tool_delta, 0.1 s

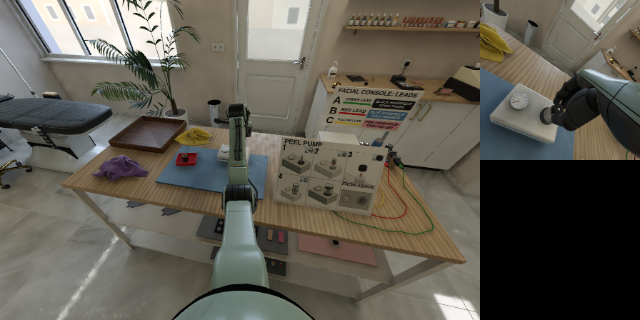R 3 546 761, -1 100 0, 28 0 96, 19, tips 19 36 149, 31 74 150, 8 75 150, -14 52 68. Camera 691, 0 66 75, 100 0 0

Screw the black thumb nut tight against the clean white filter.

R500500500500499538485t502515496i499495498m500493497r500500500
